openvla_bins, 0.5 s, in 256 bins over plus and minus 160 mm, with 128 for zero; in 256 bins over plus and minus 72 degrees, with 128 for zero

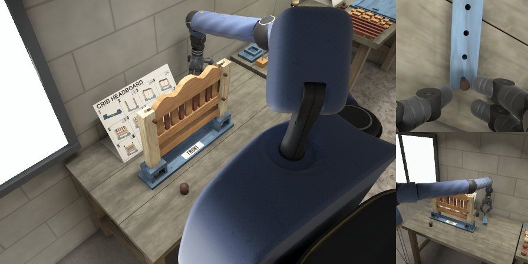R -8 -261 1715, -3 72 70, -36 64 -68, 20, tips 0 -22 177, 15 21 178, -15 21 178. Base. Camera 1889, 1 -68 -74

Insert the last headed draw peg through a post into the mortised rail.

128 142 144 128 128 128 35 128 128 128 128 128 128 128 128 128 128 128 128
